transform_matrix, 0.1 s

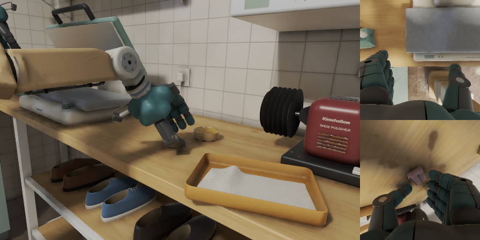R 596 -450 905, 68 -10 -73, 59 66 46, 42, tips 0 -36 180, 43 32 183, 14 32 183, -14 32 183, -43 32 183. L 441 407 1134, 41 0 -91, 0 -100 0, 156, tips 0 97 180, 43 -93 183, 14 -93 183, -14 -93 183, -43 -93 183. Camera 68 -901 1115, 74 63 -24, 65 -76 3
right matrix: -0.438 0.592 0.677 0.596 0.741 0.664 -0.101 -0.450 -0.509 0.457 -0.729 0.905; gripper: 0.042; thumb: 0.000 -0.036 0.180; index: 0.043 0.032 0.183; middle: 0.014 0.032 0.183; ring: -0.014 0.032 0.183; little: -0.043 0.032 0.183
left matrix: 0.914 -0.001 0.406 0.441 -0.001 -1.000 -0.001 0.407 0.406 0.001 -0.914 1.134; gripper: 0.156; thumb: 0.000 0.097 0.180; index: 0.043 -0.093 0.183; middle: 0.014 -0.093 0.183; ring: -0.014 -0.093 0.183; little: -0.043 -0.093 0.183

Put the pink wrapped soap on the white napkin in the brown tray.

right matrix: -0.439 0.592 0.676 0.598 0.740 0.665 -0.102 -0.450 -0.510 0.455 -0.730 0.895; thumb: 0.000 -0.035 0.181; middle: 0.014 0.033 0.183
left matrix: 0.914 -0.001 0.406 0.441 -0.001 -1.000 0.000 0.408 0.406 0.000 -0.914 1.134
